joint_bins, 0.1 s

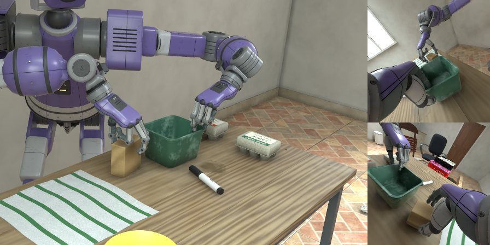R joints 122 7 -83 100 -109 61 -140, 442 200 75, -15 10 -98, 53 85 0, 62, tips 15 9 124, 24 85 125, 6 85 125, -10 40 66. L joints -39 63 82 115 127 -69 -53, 342 396 85, 6 -20 -98, -66 73 -19, 14, tips 15 -26 124, 15 -67 125, 6 -43 74, -10 -40 66. Torso joints 248. Camera 1640 158 621, -92 14 -37, 11 99 8

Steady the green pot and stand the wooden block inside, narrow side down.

128 128 128 128 128 128 128 161 128 129 128 128 127 128 128 127 128 128 128 128 128 128 128 128 128 128 128 36 128 127 128 129 129 128 128 128 128 128 128 128 128
